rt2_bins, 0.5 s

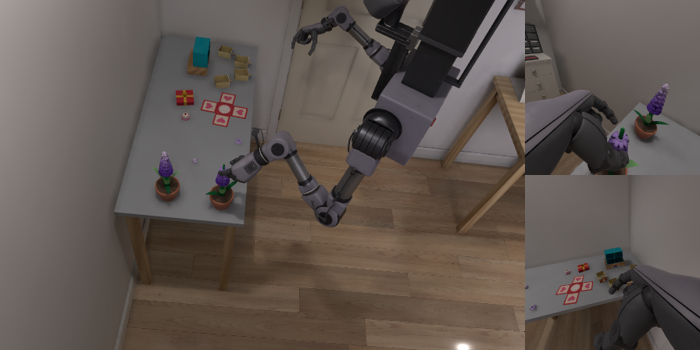R 551 -356 1003, -8 64 -77, 100 3 -8, 45, tips 15 5 124, 24 87 126, 5 44 74, -11 40 66, -27 37 59. L 439 394 999, 64 -9 -77, -5 -100 8, 30, tips 16 -14 125, 23 -75 126, 5 -44 66, -12 -41 59, -28 -39 53. Base. Camera -53 1222 2296, 23 -55 -80, -84 -53 11

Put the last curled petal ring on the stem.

0 128 128 128 128 128 128 136 128 128 128 128 128 128 128 128 128 128 128 128 128 128 128 136 99 169 128 127 95 171 128 126 128 128 128 128 128 128 131 128 128 130 128 128 131 128 128 128
